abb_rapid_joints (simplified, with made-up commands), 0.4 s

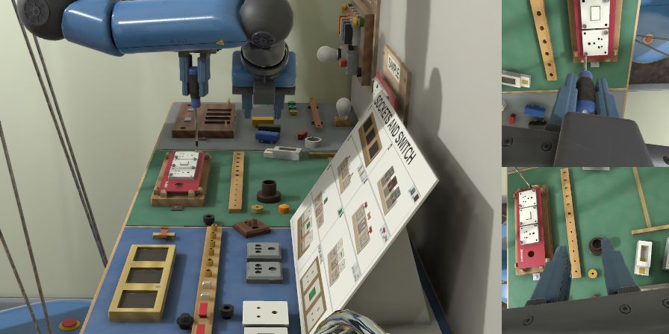R joints 14 14 82 42 -104 84, 509 -175 181, 0 67 -75, 100 0 -1, 37. L joints -29 0 106 0 -105 -74, 386 44 158, 0 0 -100, -97 24 0, 22. Torso joints 720. Base. Camera 487 -1382 510, 0 94 -34, 100 0 1
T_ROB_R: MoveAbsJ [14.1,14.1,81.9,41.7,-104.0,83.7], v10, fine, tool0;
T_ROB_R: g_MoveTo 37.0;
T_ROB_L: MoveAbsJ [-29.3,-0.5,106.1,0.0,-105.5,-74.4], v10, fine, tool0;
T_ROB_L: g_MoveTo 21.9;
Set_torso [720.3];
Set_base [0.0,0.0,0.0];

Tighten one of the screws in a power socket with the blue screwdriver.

T_ROB_L: MoveAbsJ [-29.3,-0.2,105.7,-0.2,-105.4,-19.3], v10, fine, tool0;
T_ROB_L: g_MoveTo 0.2;
Set_base [0.0,0.1,0.0];
